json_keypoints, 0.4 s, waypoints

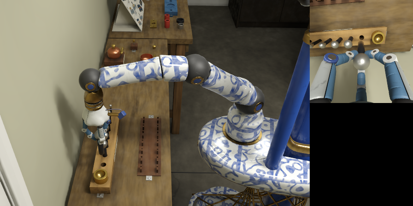R 559 297 185, 0 -1 -100, 34 94 0, 14, tips 0 -16 145, 13 8 145, -10 6 144. Base. Camera 149 1090 1060, 19 -75 -63, -97 -26 1
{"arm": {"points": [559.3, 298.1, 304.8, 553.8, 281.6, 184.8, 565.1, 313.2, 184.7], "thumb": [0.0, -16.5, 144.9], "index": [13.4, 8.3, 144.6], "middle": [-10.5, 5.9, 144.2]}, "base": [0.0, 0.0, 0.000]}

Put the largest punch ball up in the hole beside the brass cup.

{"arm": {"points": [557.2, 300.7, 261.2, 553.9, 290.4, 141.2, 560.8, 309.6, 141.1], "thumb": [0.0, -10.9, 142.5], "index": [6.5, 1.3, 140.6], "middle": [-3.9, 2.1, 140.6]}, "base": [-0.2, 0.1, 0.000]}
